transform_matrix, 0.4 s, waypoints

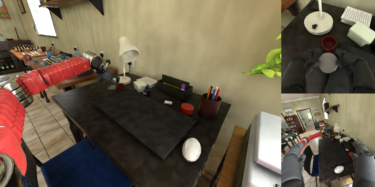R 446 -47 1184, 16 97 -17, 97 -19 -15, 126, tips 18 -74 147, 18 74 147, -18 74 147, -18 -74 147. L 613 695 838, 60 21 -77, 34 -94 1, 38, tips 18 27 147, 18 -27 147, -18 -31 147, -18 31 147. Camera 174 61 1157, 66 59 -47, 67 -75 0
right matrix: 0.178 0.970 0.162 0.446 0.144 -0.189 0.971 -0.047 0.973 -0.150 -0.173 1.184; gripper: 0.126; thumb: 0.018 -0.074 0.147; index: 0.018 0.074 0.147; middle: -0.018 0.074 0.147; ring: -0.018 -0.074 0.147
left matrix: 0.722 0.343 0.601 0.613 0.269 -0.939 0.213 0.695 0.638 0.008 -0.770 0.838; gripper: 0.038; thumb: 0.018 0.027 0.147; index: 0.018 -0.027 0.147; middle: -0.018 -0.031 0.147; ring: -0.018 0.031 0.147

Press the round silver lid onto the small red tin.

right matrix: 0.177 0.971 0.162 0.445 0.144 -0.189 0.972 -0.047 0.974 -0.149 -0.173 1.184
left matrix: 0.720 0.344 0.603 0.618 0.269 -0.939 0.214 0.692 0.640 0.008 -0.769 0.838; thumb: 0.018 0.027 0.146; middle: -0.018 -0.017 0.143; ring: -0.018 0.017 0.143
